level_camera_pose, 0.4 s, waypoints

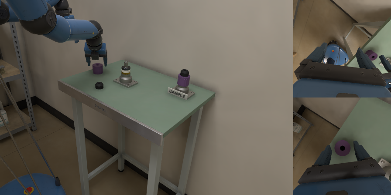R -222 409 1086, -4 85 53, 100 0 8, 70. L -396 332 1199, 7 100 4, 96 -6 -26, 94. Base. Camera 464, 3 48 88, 100 -6 0
R445602522496585553600500508070 L401583550507600504596494474094 B500500500

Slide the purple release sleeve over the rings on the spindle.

R445607521496585553600500507053
